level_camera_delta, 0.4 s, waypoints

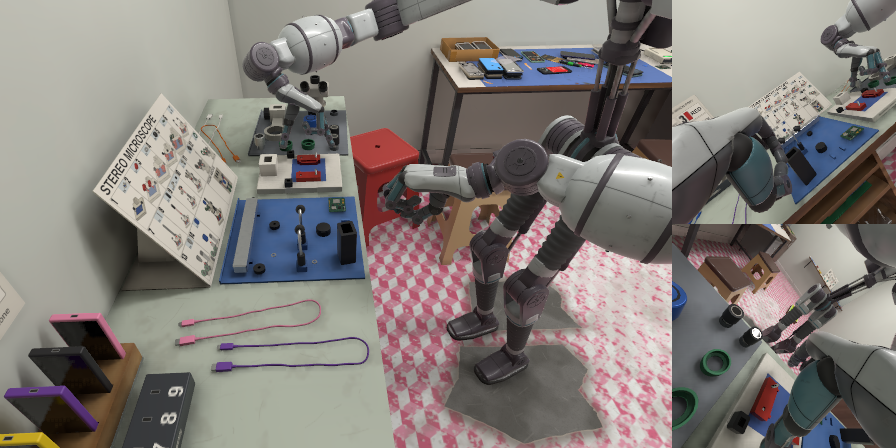R -87 594 1062, 2 94 -33, 100 0 4, 84, tips 21 -13 152, 21 128 153, 9 55 93. L 125 532 646, -42 91 8, 89 42 -18, 0, tips 24 -48 133, 28 -65 135, 9 -55 85. Base. Camera 1478, 0 65 76, 100 1 0

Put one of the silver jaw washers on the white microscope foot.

R498493493501504500499t500501501i500498501m500500500 Lt501498500i500501499m500500500 B500500500
